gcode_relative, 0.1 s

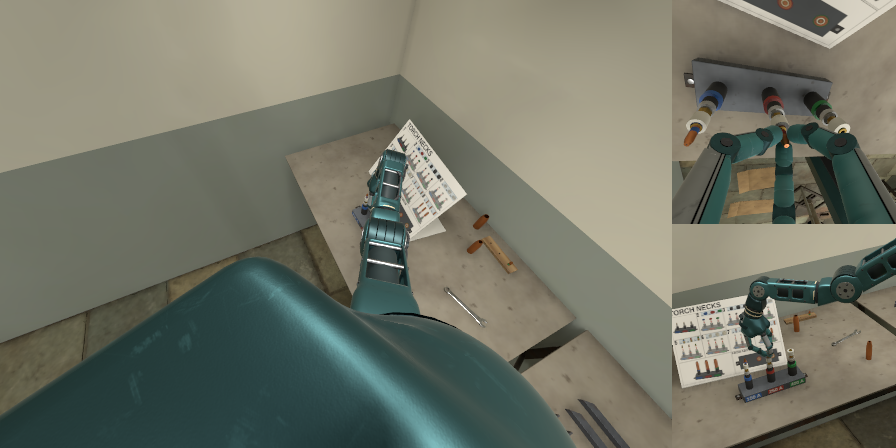R 518 335 158, -14 -21 -97, -55 -79 25, 7, tips 0 -11 152, 11 6 153, -10 6 154. Base. Camera 74 53 867, 34 40 -85, 76 -65 0

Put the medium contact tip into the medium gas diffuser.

G91 G1 X-0.5 Y-0.2 Z0.2 A-0.1 B0.1 C11.6 S11.4
M100 (thumb) 0.0 -1.6 0.1
M100 (middle) -1.6 0.8 -0.5
